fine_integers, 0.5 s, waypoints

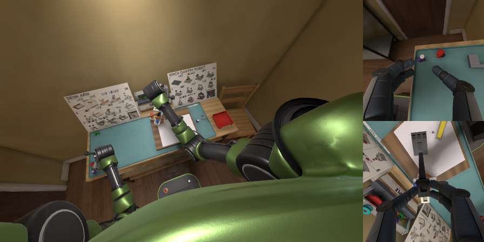R 590 -65 248, 3 0 -100, -86 50 -2, 20, tips 0 -18 145, 12 19 146, -12 19 146. L 411 442 83, -19 66 -72, 96 -3 -28, 36, tips 0 27 146, 12 -26 147, -12 -26 147. Base. Camera 98 -20 890, 47 -17 -87, -33 -94 0
59033,-6540,24775,-15542,26982,-179,2007,0,-1846,14458,1152,1865,14634,-1152,1877,14612,41082,44239,8266,-18261,-15849,-4060,3593,0,2686,14588,1152,-2613,14659,-1152,-2619,14703,0,0,0

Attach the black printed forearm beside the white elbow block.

59327,-6554,23514,-15541,26952,-341,511,0,156,13654,1151,76,13934,-1152,186,14010,39774,47296,6235,-17168,-16825,-4630,3579,0,2694,14584,1151,-2546,14653,-1152,-2548,14696,-6,-3,-1
